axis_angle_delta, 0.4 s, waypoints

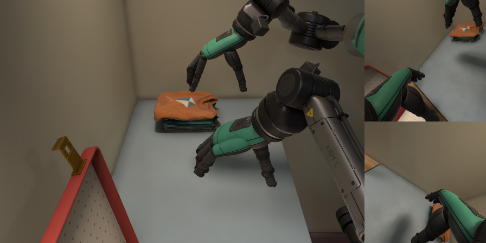R 439 -247 235, 1 0 -100, 99 -15 1, 96, tips 15 -12 123, 21 105 125, 4 106 125, -13 107 122, -28 104 102. L 423 23 203, -5 -8 -100, -88 47 1, 96, tips 15 12 123, 21 -106 124, 4 -106 126, -13 -107 121, -28 -104 102. Base. Camera 499 539 630, 3 -85 -53, -100 0 -5

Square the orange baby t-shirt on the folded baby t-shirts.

done
